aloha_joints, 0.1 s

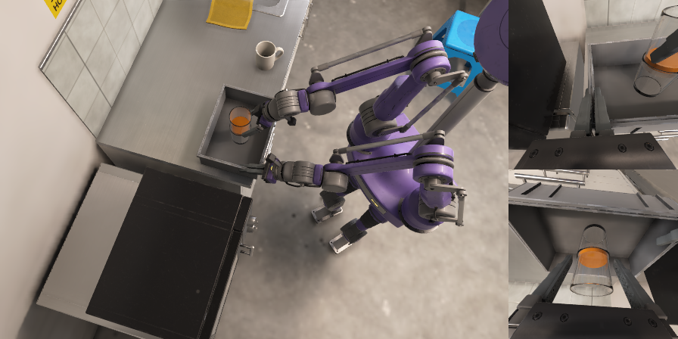R joints 19 -11 109 -14 58 31, 397 -371 130, 36 -36 -86, 71 71 0, 80. L joints -38 22 134 10 27 165, 485 -248 75, 61 -61 -50, -71 -71 0, 4. Torso joints 322. Camera 722 197 1423, -19 -29 -94, -88 48 3
[-0.661, 0.382, 2.339, 0.178, 0.469, 2.874, 0.05, 0.326, -0.186, 1.900, -0.243, 1.010, 0.549, 1.00, 0.322]

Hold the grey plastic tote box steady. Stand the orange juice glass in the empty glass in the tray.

[-0.661, 0.383, 2.338, 0.177, 0.469, 2.875, 0.00, 0.353, -0.307, 1.876, -0.241, 0.989, 0.524, 1.00, 0.322]
